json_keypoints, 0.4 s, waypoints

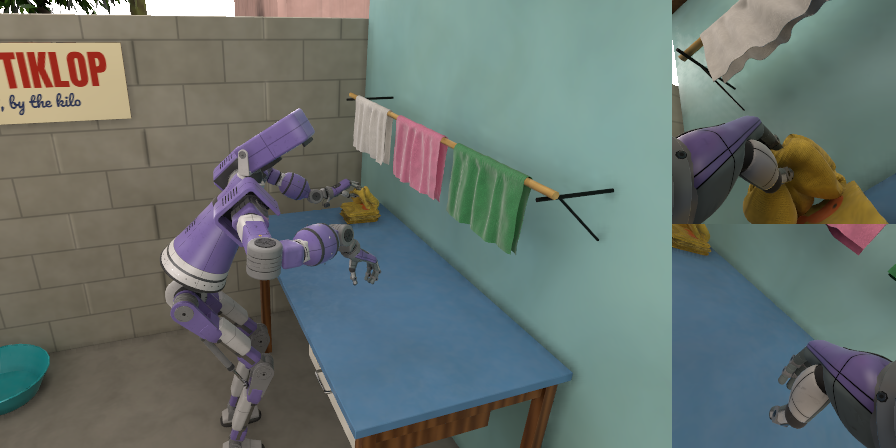R 426 -301 942, -1 0 -100, 94 33 -1, 34, tips 15 23 125, 21 71 126, 4 72 126, -13 72 122. L 632 500 931, 86 12 -50, -49 -7 -87, 3, tips 16 -42 123, 21 -60 126, 5 -59 125, -13 -53 122. Base. Camera 4 -1684 1804, 21 88 -42, 98 -22 3
{"right": {"points": [426.4, -300.5, 1062.5, 400.3, -309.8, 942.7, 451.2, -292.2, 942.3], "thumb": [15.1, 22.6, 124.5], "index": [21.0, 70.9, 125.6], "middle": [3.9, 71.8, 125.7], "ring": [-12.8, 71.6, 121.9]}, "left": {"points": [529.0, 486.0, 990.1, 626.7, 499.1, 920.8, 637.9, 500.7, 940.4], "thumb": [16.5, -41.9, 122.6], "index": [20.8, -60.2, 125.8], "middle": [4.7, -58.8, 125.4], "ring": [-12.5, -52.9, 121.7]}, "base": [0.0, 0.0, 0.000]}

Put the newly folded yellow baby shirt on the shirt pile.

{"right": {"points": [426.3, -300.4, 1062.5, 400.2, -309.8, 942.7, 451.3, -292.2, 942.4], "thumb": [15.4, 23.2, 124.5], "index": [20.9, 70.9, 125.6], "middle": [3.9, 71.9, 125.7], "ring": [-12.8, 71.7, 121.9]}, "left": {"points": [516.9, 484.7, 973.9, 615.2, 497.9, 905.7, 625.0, 499.2, 923.1], "thumb": [18.7, -67.0, 109.6], "index": [20.0, -40.8, 117.5], "middle": [4.9, -48.3, 120.5], "ring": [-12.5, -53.4, 121.6]}, "base": [0.1, 0.0, 0.000]}
